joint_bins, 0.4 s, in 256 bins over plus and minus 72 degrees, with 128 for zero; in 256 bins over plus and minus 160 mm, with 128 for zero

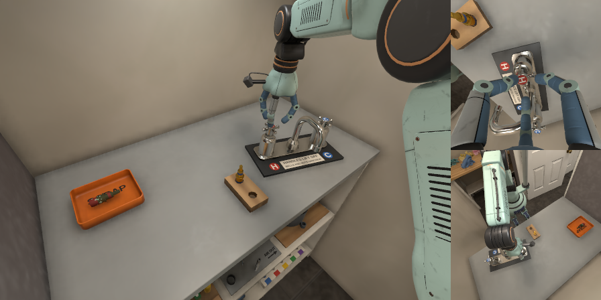R joints 26 21 76 5 72 33, 484 -227 141, 0 1 -100, 49 -87 0, 40, tips 0 -23 147, 23 13 147, -30 17 147. Torso joints 166. Base. Camera 122 237 490, 60 -48 -64, -59 -80 5

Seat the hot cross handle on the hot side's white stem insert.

128 127 128 128 129 128 51 128 134 128 123 125 128 128 128 128 128 128 128 128
